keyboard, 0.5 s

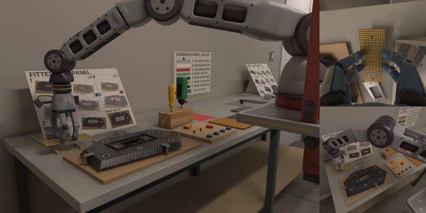R -324 259 841, -1 100 0, -65 0 76, 40, tips 18 -27 146, 18 29 146, -18 29 146, -18 -30 146. Camera 311, 0 18 98, 100 0 0

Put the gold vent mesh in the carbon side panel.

> d95 r41 s16 q1 x15 thumb 0 1 0 index 0 -2 -1 middle 0 -2 -1 ring 0 2 -1
